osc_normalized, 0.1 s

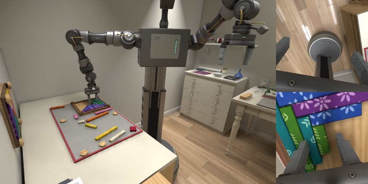R 25 -556 48, 0 0 -100, 52 -85 0, 49. L 589 183 469, 0 0 -100, 0 -100 0, 110. Base. Camera 1197 -325 562, -93 12 -35, 12 99 3

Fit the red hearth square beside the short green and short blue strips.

[0.015, 0.009, 0.047, 0.000, 0.000, 0.000, 0.12, 0.000, 0.000, 0.000, 0.000, 0.000, 0.000, -1.00, 0.000, 0.000, 0.000]
